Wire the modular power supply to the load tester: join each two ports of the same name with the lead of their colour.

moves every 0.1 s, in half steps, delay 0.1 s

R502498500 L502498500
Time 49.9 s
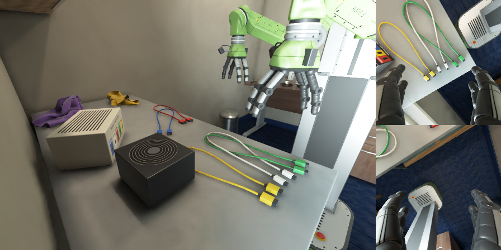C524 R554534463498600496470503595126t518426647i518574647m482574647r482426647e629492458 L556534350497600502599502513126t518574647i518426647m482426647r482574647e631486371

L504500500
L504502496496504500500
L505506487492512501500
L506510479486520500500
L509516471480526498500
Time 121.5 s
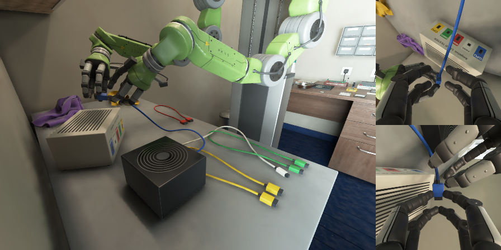C524 R428529376511559420529421446015t518485646i518516646m482505645r482495646e488506462 L444531378420557522519558421027t519521646i518478646m482479647r482522647e562517395

L485512508500502502500
L494504505
L500502502500500500500
hold
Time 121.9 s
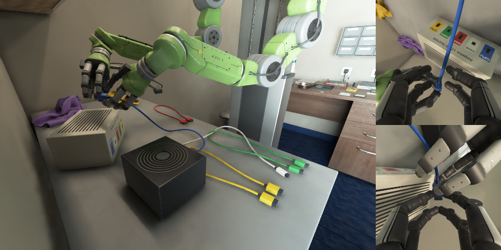C524 R428529376511559420529421446015t518485646i518516646m482505645r482495646e488507462 L440534379420555524516558420027t519521646i518478646m482479647r482522647e560517395

hold
hold
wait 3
Lt500487500i500509501m500512499r500488499
Lm500518493r500482493
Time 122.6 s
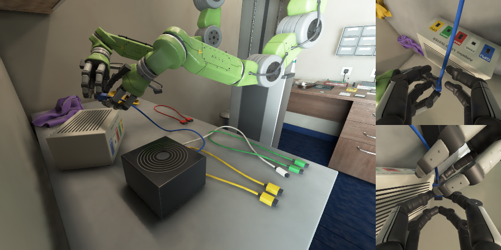C524 R428529376511559420529421446015t518485646i518516646m482505645r482495646e488506462 L440534379420555523516557420027t519521646i518479646m482479647r482521647e559517395

Li500510500m500518493r500482493
Li500508499m500517492r500483492
Lm500517491r500483491
Lr500483492
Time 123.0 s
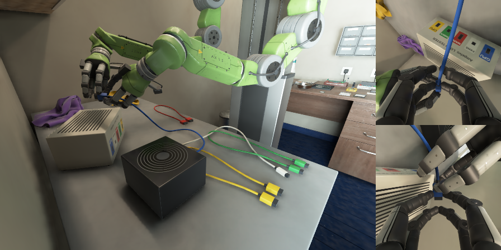C524 R428529376511559420529421446015t519485646i518516646m482505645r482495646e488506462 L440534379420555523516557420003t519509646i518490647m482489644r482512644e559517395

hold
Lm500516492
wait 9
Rt500513494i500482492m500482490r500519490
Rt500506498i500491497m500492496r500509496
Rt500499500i500500501m500500501r500500501
Ri500501500m500501500r500499500
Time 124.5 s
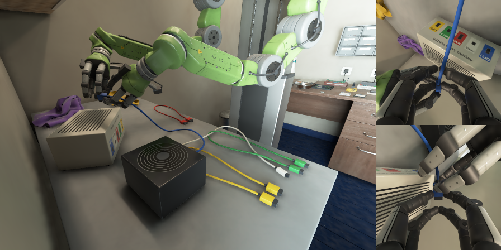C524 R428529376511559420529421446016t519484646i518517646m482506646r482495646e488506462 L440534379420555523516557420001t519509646i518492646m482489644r482512644e559517395

Rt500498500i500501500m500501500r500498500
Rt500498500i500501499m500501499r500498499
Rt500496499i500503499m500503499r500497499
Rt500492500i500510500m500514500r500486500
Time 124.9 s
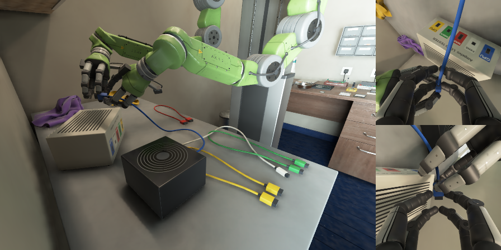C524 R428529376511559420529421446021t519482646i518519646m482508646r482492646e488506462 L440534379420555523516557420001t519509646i518492646m482489644r482512644e559517395

Rt500494501i500510501m500515501r500485501
Rt500498501i500505501
Ri500499500r500494500
R501492512i500497500
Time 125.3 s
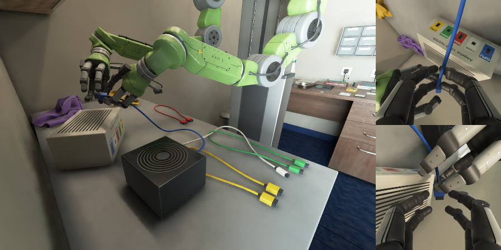C524 R428529376511559420529421446036t519476647i518528647m482522646r482478647e488506462 L440534379420555523516557420001t519509646i518492646m482489644r482512644e559517395

R499482524500498504500i500497500m500501500
R497476528502498516500m500501500
R497476526505498530500
R498496500511494545500
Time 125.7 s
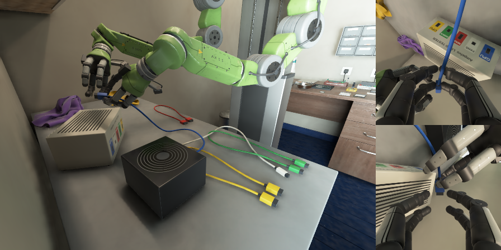C524 R427526381507560420536424446032t519476647i518524647m482523647r482476646e489506464 L440534379420555523516557420001t519509646i518492646m482489644r482512644e559517395

R498520466516492559500 L504498500
R500536444521490564500 L507504493494500499500
R501540437523490566500 L515512488487500495500
R502542441527490561500 L526518483477502490500
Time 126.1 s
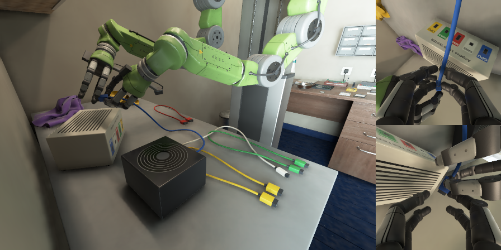C524 R425531374485568428566452442033t519476647i518526647m482524647r482476646e495510462 L441535378420556522516555418001t519509646i518492646m482490644r482512644e560517395

R500536448526490555500 L536532478466502486500
R501536458523492546500 L543542473460504482500
R502538468520494536500 L547548469455504479500
R504536481515496523500 L545556467455506477500
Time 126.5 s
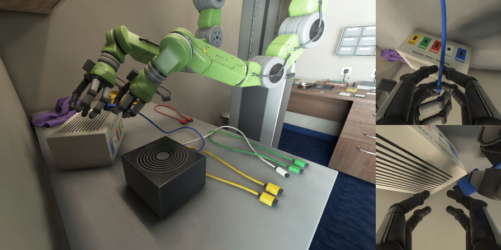C524 R424539364464571439581490442032t519476647i518524647m482524647r482476646e499513456 L449543372428568508519531407001t519508646i518492646m482490643r482512644e563518397

R503528492507498511500 L541566469459506474500
R504524500 L526574477470504479500
R502518502 L509576487483504488500
R502518502 L497568494491502495500
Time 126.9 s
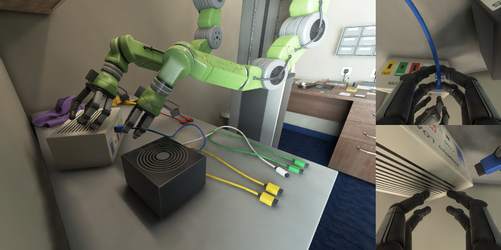C524 R424545362460571442582499443032t519476647i518524647m482524647r482476646e500515455 L455558366439579492518503402001t519508646i518492646m482490643r482512644e565520399

R502522500t500499500 L496558498496500498500
R502524500 L494544501
L494530499
L496518498
